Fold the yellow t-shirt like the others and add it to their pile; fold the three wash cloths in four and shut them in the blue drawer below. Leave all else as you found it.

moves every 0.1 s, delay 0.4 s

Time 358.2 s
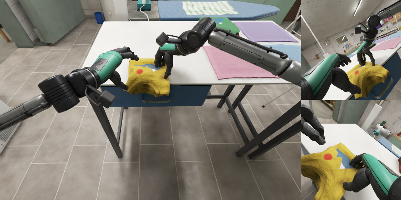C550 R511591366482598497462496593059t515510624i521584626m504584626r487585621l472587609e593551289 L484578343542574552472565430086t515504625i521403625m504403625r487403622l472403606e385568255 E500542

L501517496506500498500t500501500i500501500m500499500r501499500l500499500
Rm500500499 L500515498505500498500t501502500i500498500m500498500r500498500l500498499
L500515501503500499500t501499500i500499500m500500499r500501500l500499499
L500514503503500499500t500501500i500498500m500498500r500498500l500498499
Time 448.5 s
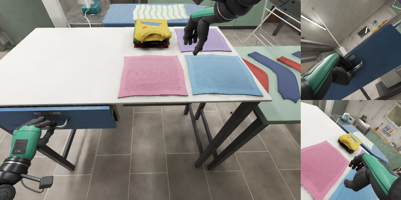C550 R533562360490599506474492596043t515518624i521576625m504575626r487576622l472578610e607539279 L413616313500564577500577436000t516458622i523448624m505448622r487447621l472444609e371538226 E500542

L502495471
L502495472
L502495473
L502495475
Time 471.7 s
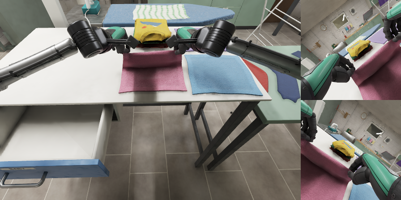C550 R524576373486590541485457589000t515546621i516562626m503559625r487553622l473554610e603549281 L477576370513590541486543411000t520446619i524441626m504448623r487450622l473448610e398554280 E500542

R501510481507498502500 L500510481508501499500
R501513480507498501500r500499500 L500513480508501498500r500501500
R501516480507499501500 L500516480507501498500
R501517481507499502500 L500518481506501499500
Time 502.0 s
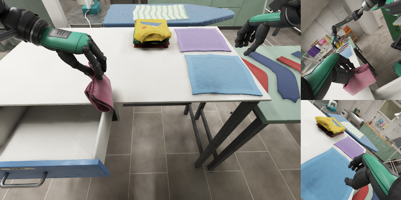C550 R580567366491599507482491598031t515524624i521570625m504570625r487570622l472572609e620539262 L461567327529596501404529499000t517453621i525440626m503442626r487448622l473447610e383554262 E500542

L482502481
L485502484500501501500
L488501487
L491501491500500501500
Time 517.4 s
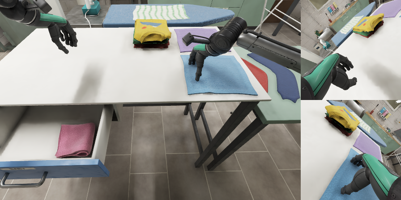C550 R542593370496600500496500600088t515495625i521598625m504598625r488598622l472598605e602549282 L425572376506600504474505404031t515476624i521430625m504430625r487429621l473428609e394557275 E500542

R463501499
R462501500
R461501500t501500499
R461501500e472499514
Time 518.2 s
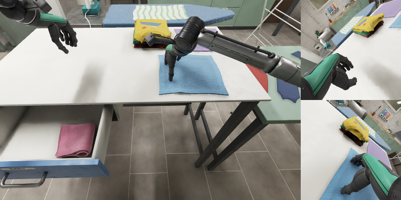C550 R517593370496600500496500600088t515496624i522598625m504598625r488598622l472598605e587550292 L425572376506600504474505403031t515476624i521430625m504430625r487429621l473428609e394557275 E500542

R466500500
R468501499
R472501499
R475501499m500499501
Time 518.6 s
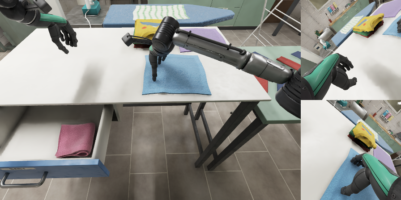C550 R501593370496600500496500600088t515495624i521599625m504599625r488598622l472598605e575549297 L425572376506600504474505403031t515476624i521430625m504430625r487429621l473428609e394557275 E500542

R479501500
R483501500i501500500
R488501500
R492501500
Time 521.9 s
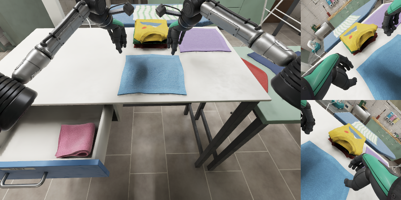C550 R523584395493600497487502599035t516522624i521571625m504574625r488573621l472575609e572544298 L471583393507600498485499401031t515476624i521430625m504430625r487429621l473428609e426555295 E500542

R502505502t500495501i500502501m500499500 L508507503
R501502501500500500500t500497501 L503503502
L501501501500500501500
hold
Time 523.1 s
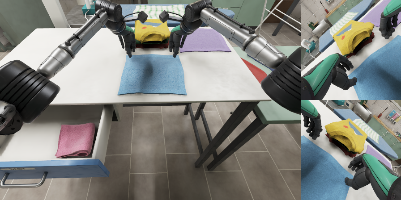C550 R526590398493600496486503599032t515523624i521570625m504570625r488571622l472573609e568545299 L479590397506600496486496401031t515476624i521430625m504430625r487429621l473428609e438552298 E500542

R500504500 L500504500
hold
hold
Rt500502500i500498500m500498500r500498500l500498500 Lt500498500i500502500m500502500r500502500l500502500
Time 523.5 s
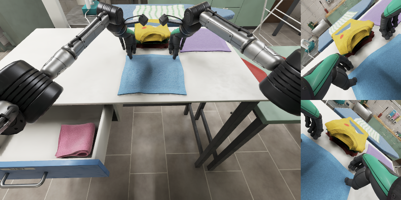C550 R526593398493600495486504599032t515523624i521570625m504570625r488571622l472573609e568546299 L479593398506600496486496401031t515476624i521430625m504430625r487429621l473428609e439553298 E500542

Rt501505499i500497499m500499500r500494500l500494500 Lt501495500m500501500r500506500l500505500
R500501499t501512497i500494498m500497499l500494500 Lt501486497i500507499m500504499
Rt502518495i500491498m500496499r500496500 Lt502478493i500511497m500506498r500504500l500504500
Rt502519494i499491498m500495499 L500501499t502477492i500512497m500508498r500503500l500503500
R500500499t503525489i499486496m500492498r500498500l500498500 Lt502481492i500511496m500507498r500503500l500503500
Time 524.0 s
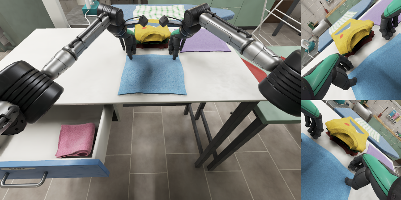C550 R526593398493600496486504599030t515524624i521569625m504569625r488570622l472572609e568547299 L479593398506600496486497401030t515476624i521431625m504431625r487431621l473429609e440553298 E500542

R500500498t502521491i499487496m500492498r500497500l500497500 L499500498t501486495i500510497m500506499r500503500l500503500
R500499497t502518492m500494498r500496500l500496500 L499500496r500503500l500504500
R501499496t502519491i500486495m500494498r500496500l500496500 L499500496t502484493i499513496m500505499r500503500
R501500496t502518491i500485495m500493498r500496500l500496500 L499500496t501484493i499514496m500506499r500503500l500503500
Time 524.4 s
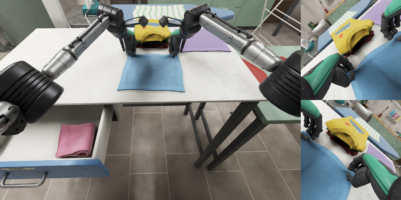C550 R526594398493600495486504599007t517541620i521560623m504566624r488565622l472567609e568547299 L479594398506600496486497401004t516457619i521440623m504437623r487436621l473434609e440553298 E500542

R501501496t502520490i500483494 L500500496t502481491i499517495m500507498r500503500l500503500
R501501495t503522488i499481493m501492497r500498500l501498500 L499500495t503477488i499519493m500508497r500503500
R501500495t503523487m501492497r500498500 L499500495t503476487i499520492m501508497r500503500l500503500
Rt503524487i499480493m501491497l500498500 Lt503475486i499521492m501508497
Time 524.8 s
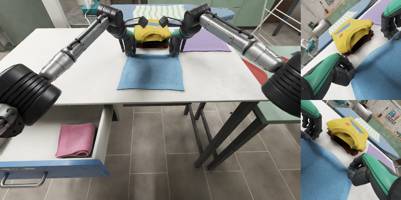C550 R526593397493600496486503599001t517545620i520561624m504561623r488560622l472562609e570547298 L479594397506600496486497401001t517456620i521439624m504440623r487440621l473438609e438554298 E500542

L500501499m501508497r500502500l500502500
Ri500479492m500491497r500499500 Lt502474486m500509497
Rt503526486m500491496r500498500l500498500 Li496521491m500509496r500502500l499502500
R500501499m500490496 Lt502474486i495522491m500509496
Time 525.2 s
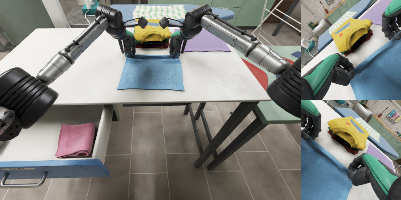C550 R526593395493600496486503599001t517545620i520561624m504560624r488557622l473559609e572548298 L479593395506600496486497401000t517456620i522439625m504442624r487444621l473441609e436556297 E500542

Rr500498500 Lm500510496r500502500l500502500
Rt502526486i495478491 Lt503474486
Rl500499500 Lt504474485i497523490
Rt503526485m500489495 Li498524490l500501500
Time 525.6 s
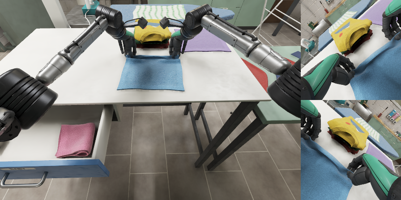C550 R526593395493600496486503599000t518545621i524560625m504559625r488556622l472557609e573548298 L479594395506600496486497401000t518455620i525440625m504443624r487446622l473444609e435556297 E500542

Ri502476490r500499500 Lm501510495
Lt505473485
Rt505527485
Lr500501500
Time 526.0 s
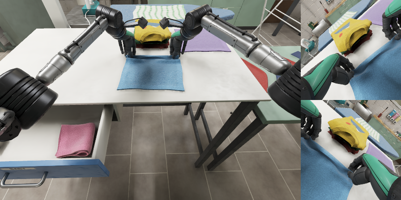C550 R526593395493600496486503599000t514546621i518561626m504559625r488554622l472556609e573548298 L479593395506600496486497401000t516454621i522439626m503443625r487448622l473445609e436556297 E500542

Rl500499500
R500499500i497476490 L499500500m502510495
R500497500501499500500 L499498500501500500500
R500493499502499500500m501489495 L499494499502500499500
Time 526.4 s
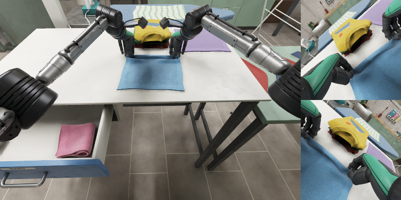C550 R526593395493600496486503599000t517546621i522561626m503559625r488553622l472555609e573548298 L479593395506600496486497401000t514454621i516438626m503443625r487448622l473446609e435556297 E500542

R501490497504500500500i491482492m501488495r500499500 L499490498504500499500
R502486496505501501500t503526485l501499500e515496497 L498486496505499500500m501511495
R502486495505500501500i491482492 L498485495505499500500
R502485494506500501500t504526485i492480491r500499500 L498485495506500499500
R501486492506500501500 L498486494506500499500i503526490l500501500e483503495
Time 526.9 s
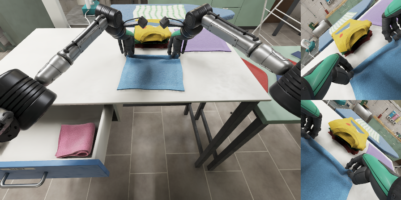C550 R526592394493600497485502599000t517547621i530555625m503559625r488553622l472554609e574548297 L479592395507600497486498401000t514454621i516438626m503443625r487449621l473446609e434556296 E500542

R501486490506500501500i490481492m501488495 L498486491507500499500
R501485488507500501500l500499500 L498484489507500499500
R501485486508500501500t504527484m501487494r500499500 L498484486508500499500t503472484i498526489m501510495r500501500l500501500
R500485484509500502500 L498485484508500499500
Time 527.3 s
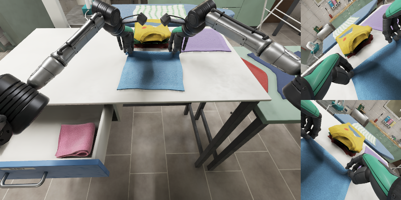C550 R526587393492600504486495599000t517547621i530556625m503559625r488552622l473553609e580547296 L479587393508600504486505401000t514454621i516438626m503443625r487449621l473446609e430559295 E500542

R500487483509500502500l500499500 L498487484509500499500
R500490483508500501500 L498490484509500499500
R500493483508500501500 L497493484509500499500
R501495483508500501500m502487494 L497495484508500499500
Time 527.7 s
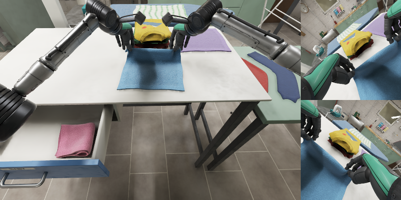C550 R526580388491598516486483598000t516547621i530554625m503558626r488551622l473553609e590548291 L479580388510598516487517402000t517454621i521439627m504445625r487449622l473447609e420562291 E500542

R501497483509499501500 L498497483508500499500
R501498482509499501500e517503486 L498497482509501499500
R500499481509498502500r500499500 L497498482509501499500
R500498480509498502500 L497498482509501499500
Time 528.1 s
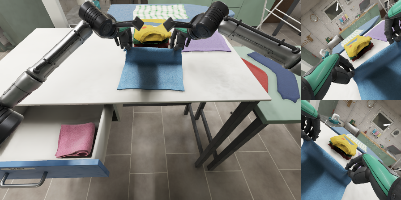C550 R525577382489596526486473595000t516547621i530555625m503558626r488550622l473552609e595549287 L479577383511596527487528405000t517454621i521439627m504445625r487450621l473448609e415565287 E500542

R500498480508498502500 L497498482509501499500
R500499481508499501500 L497498482508502499500t503472484
R500502482507499501500 L497501482508501499500e484505482
R501504481507499501500 L497504482508501499500
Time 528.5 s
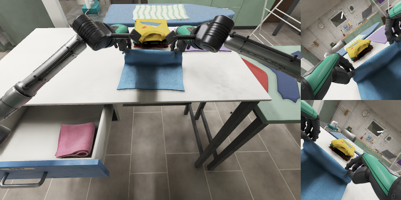C550 R525576375487592538485460591000t516548621i530555625m504558626r488550622l473552609e602551282 L478576376513592538486539409000t517454621i521438627m504445625r487450621l473448609e408569281 E500542

R501507480508499502500 L497508481508501499500m501510495r500501500
R501512479508499502500 L497511480507501499500
R500515480507498501500 L498514480507501499500i499528488
R500517480507498501500 L497517481508501499500
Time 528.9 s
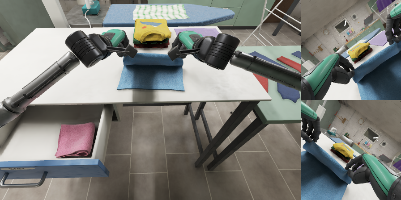C550 R525576368484587548485450585000t517548621i530555625m504558626r488550622l473552609e607554276 L478576369515586548485550415000t517453621i521438627m504445625r487450621l473448609e402573274 E500542

R500517481507499502500 L498517482507501499500
R500516483506499502500 L498516483506501499500m501511495l500501500
R500513487505499501500e504505490 L498513487505501499500
R500510491 L498510491
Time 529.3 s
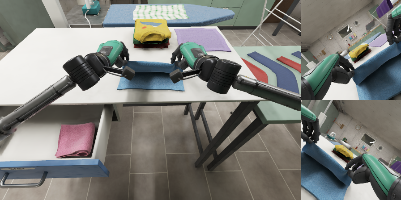C550 R524580360482581556484441579000t517548621i530555625m504558626r488550622l473552609e611558269 L477580361518581556485559420000t517453621i521438627m504445625r487450621l473448609e397576265 E500542

R501506495502500500500 L498506495502500500500
L499502498
hold
R501499500
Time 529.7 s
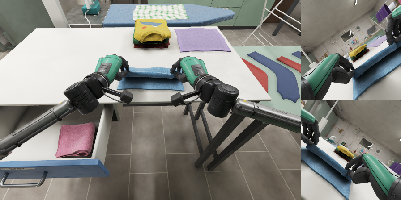C550 R524586353479575563484434574000t517548621i530555625m504558626r488550622l473552609e613562263 L477586355520575563485566426000t518453621i521438627m503445625r487450621l473448609e395580256 E500542

hold
R501499500499500500500t503524486i489483492m501488494r500501500l500501500 Lt502475486i498526489m501510495r500499500l500499500
R501500500498500500500t501511496i490490496m500492497r500504500l500504500 L499499500499500500500t500488495i499517494m501505498r500496500l499496500
R501500499497500499500t500491503i495499499m500500499r500510500l500507500 L499500499497500500500t497507502i498505498m501497500r500492500l499491500
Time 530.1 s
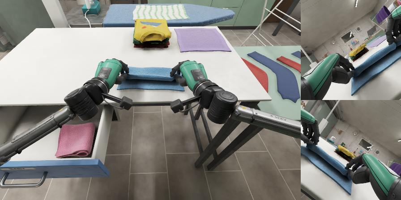C550 R524588352479574564484433573000t517548621i530555625m504558626r488550622l473552609e613563262 L477588353520574564485567427000t518453621i521438627m503445625r487450621l473449609e395581254 E500542

R501500498496500499500t501484504i500501499m500503500r500511500l500509500 L499500498495500501500t496514503i497501498m501493500r501492500l499491500
R501500498495500499500t501483504m501502499r500507500l500507500 L499500498495500502500t495515503i498502498r500492500l500494500
R501501498494500498500t500483502i499505499m500506500r500507500l500508500 L500500497494500501500t496516502i499496499m500492500r500492500l500493500
R500501497494500498500t500493501l500506500 L500501497494500501500t499508500i500496500m500495500r500494500l501494500
R500501495494500499500t500498500m500503500 L500501496494500501500t500502500
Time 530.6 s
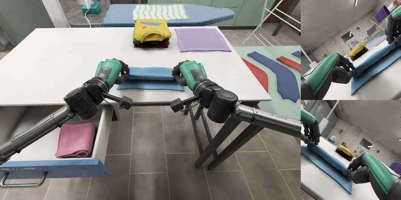C550 R524588352479576562484435574000t514548621i522561627m503559626r488554622l473556609e613562263 L477588353521575562485565426000t519454622i523438627m504445625r487446621l472444609e394581254 E500542

R500501494493500499500t500501499i500502500m500501500l500502500 L500501494493500502500t501499499i501498500r500498500l500498500
R500501493493500498500 L500500493493500502500t501499500
R499501492492500498500 L501501492493500501500
R499502491492500498500 L501502491493500501500e497493505
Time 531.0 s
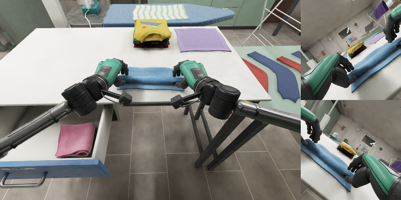C550 R524589350481581556483441579021t515527625i521563625m504564625r488564622l473566609e613560264 L476589352519581556484559421021t514472625i520437625m504435625r488436621l472435609e394579256 E500542

R499501490493500499500m500501500r500501500 L500501490493500501500t500501500l500499500e497493504
R500501489494500499500 L500501490494500501500
R500500489496500499500 L501500489495500501500
R500500488497500499500 L501500487496500501500
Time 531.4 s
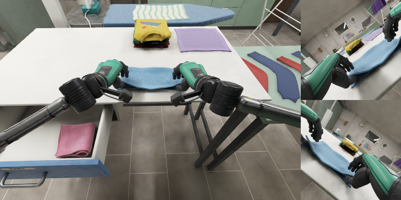C550 R524590347483586547482450585021t515528624i521565625m504565625r488565622l472567609e614558264 L476590349517586548483550415022t515471624i521435625m504435625r488435621l472433609e393577258 E500542

R500500487497500499500 L500500487497500501500
R500500486497500499500 L500500486497500501500
R500500488 L500500488
R500500490498500500500 L500500490498500500500
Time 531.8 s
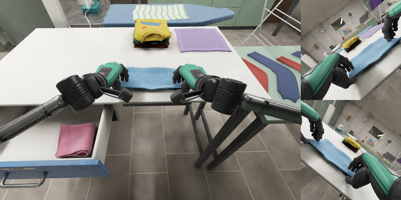C550 R524590343484590540481458588022t515528624i521565625m504566625r488566622l472567609e614557265 L476591344516590540482543411022t515472624i521435625m504435625r488434621l473432609e392575259 E500542

R500497494497500500500t500499500i500501500m500501500r500501500l500501500 L500498494497500500500i500499500m500499500r500499500l500499500
R500493498497500499500 L500494498497500501500
R500488501497500499500t500498500i500502500m500501500r500501500l500502500 L501488501497501501500t500501500i500498500m500498500r500498500l500499500
R500483502497500499500 L500482502497500501500l500499500
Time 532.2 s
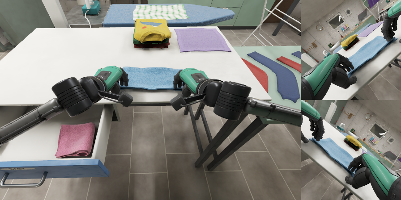C550 R524591337485592537481461590022t515528624i521565625m504566626r488566622l472567609e615556263 L476591339515592537481539410023t515472624i521435625m504435625r488434621l473432609e391575257 E500542

R500480503497500500500m500501500r500501500l500502500e499489507 L500479501497500500500t500502500i500498500r500498500l500499500
R500479503497500499500t500499500i500501500e499488508 L500478501497500500500r500499500l500499500
R500481502t500499500i500501500m500502500r500502500l500502500 L500481501t500502500m500499500r500499500l500498500
R499485501498500500500i500501500l500501500 L500485501499500501500
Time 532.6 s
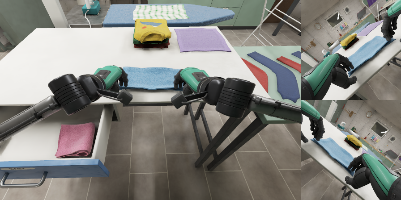C550 R524588336486593533480465591024t515527624i521566625m504567626r488567622l472569609e615555264 L476589337514593533481535408024t515472624i521434625m504434625r488433621l473431609e391574259 E500542

R500491501 L501491501499500501500m500499500
hold
R500499500 L500499500
R500499500
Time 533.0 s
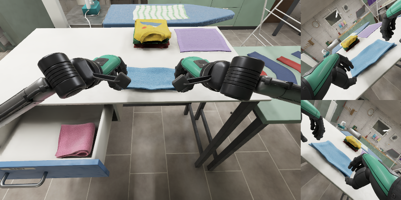C550 R524580337487595530480468593027t515526624i521568625m504568626r488568622l472571609e615551267 L476580338514595530481532407027t515474624i521432625m504432625r488432621l473430609e393572263 E500542

hold
R502499501 L501500500500501500500i500499500r500499500
R504499503 L502499502499502500500
R509498506m500499499r500499500 L505498505499505501500t500501500m500499500l500499500
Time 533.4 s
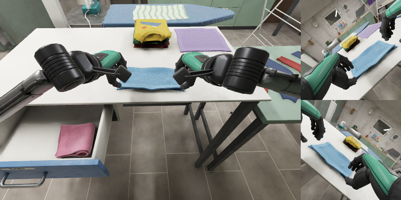C550 R524578337486595528480469593028t515526624i521568625m504569626r488569622l472571609e614550267 L476578338513595529481531407028t515475624i521432625m504432625r488431621l473429609e393571265 E500542

R515498509499500499500 L508497507498508501500
R521497513t500502500m500499500l500499500 L511497509497510502500i500499500m500499500r500499500
R525495516499500500500t501506499i500497500m500498500 L513497511497513503500
R530495519498501500500t500502500i500499500m500501500 L516496513497515503500t500501500m500499500r500499500l500499500
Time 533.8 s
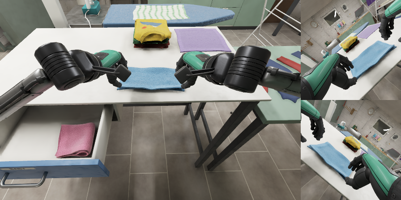C550 R525578338486595528480469593028t515526624i521568625m504569626r488569622l472571609e615550267 L477578339513595528479530407029t515475624i521431625m504432625r488430621l473429609e394571266 E500542

R533494521t500498500m500501500 L518496514496516503500
R535494522498501500500m500500501r500499500 L519495514496518504500i500499500m500499500r500499500e514490521
R537494523498500500500m500499500 L520495514497519504500
R538493524498501499500t500501500m501500500l500499500 L521495514497519504500t500501500m500499500l500499500
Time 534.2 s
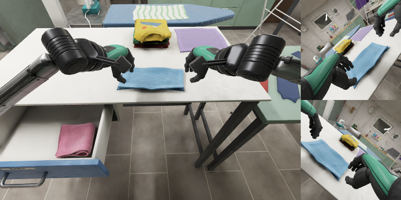C550 R534576343487595527480471594023t515529624i521567625m504567625r488568622l472570609e618548263 L482577342514597522463525411031t515476624i521430625m504430625r487430621l473428609e396570270 E500542

R538493524498501499500t500506499i500497499m500499499 L522497513497519504500
R537493524t500500501i500501500r500499500 L522497512498519504500i500499500m500499500r500499500
R536494523498501500500t500504499i500498500m500498500 L522498510498518503500
R534494521t501510497i500495499m500496499e500494502 L523499508498517503500
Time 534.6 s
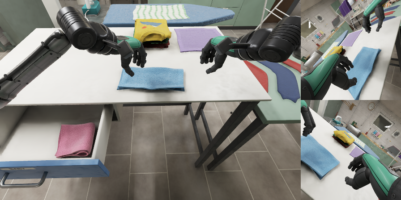C550 R549574353488596524481474595026t515526624i521567625m504567625r488568622l472570609e621544259 L490575348512598513440518422032t515477624i521429625m504429625r487429622l473427609e402566278 E500542

R531494519499501500500t500499500i500500501m500500501 L524500507498517503500
R528494517499501499500i500502501l500499500 L526502507498517503500
R523496515499500499500 L529503506499518503500
R518497512i500500499m500499500 L532504506499519503500
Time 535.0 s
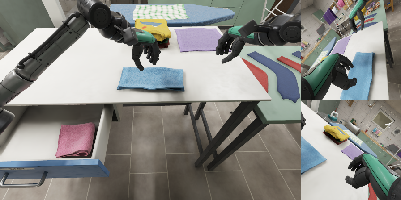C550 R564571362488597521482477596021t515530624i521566625m504566625r488567622l472569609e621543258 L499574352509599506420511440034t514477624i522428625m504428625r487428622l473426609e412563287 E500542

R512498508499500500500i500499500m500499500 L533505505499519503500
R507498504 L531506505499517503500t501501500l500499500
L529507504500516503500
L525508503500514503500
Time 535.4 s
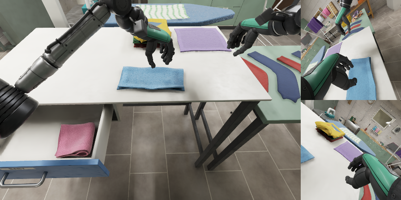C550 R576569370489597519482479596023t515528624i521566625m504566626r488567622l472569609e620541261 L512576355505600501406505466034t514477624i522428625m504428625r487428622l473426609e429558295 E500542

L520508501500512502500
L514509501500509502500
L509510501501507502500
L507512500501506502500e512494500
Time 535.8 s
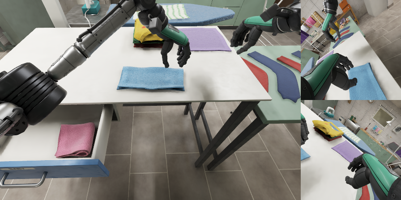C550 R578569371489598519482480596022t515528624i521565626m504565626r488567622l472569609e620541261 L523578357501600500401500486035t515478624i522428625m504428625r487428622l473426609e441554298 E500542

L505514500500505502500e509493500
L505512500500504502500e507493500
L503510500500503501500e504496500
L502506500e501498500
